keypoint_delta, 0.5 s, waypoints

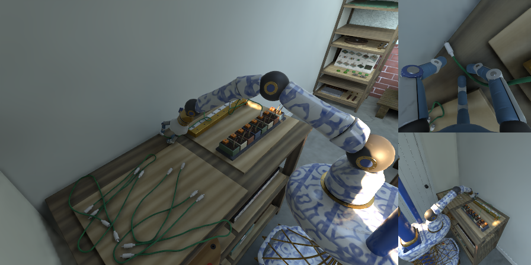R -163 679 812, -50 83 26, 74 56 -37, 37, tips 0 -47 147, 12 6 147, -19 4 148. Base. Camera 1537, -2 63 78, 100 3 0

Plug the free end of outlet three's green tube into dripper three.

R509500495511504515514505501t500500500i504504501m527513499 B500500500
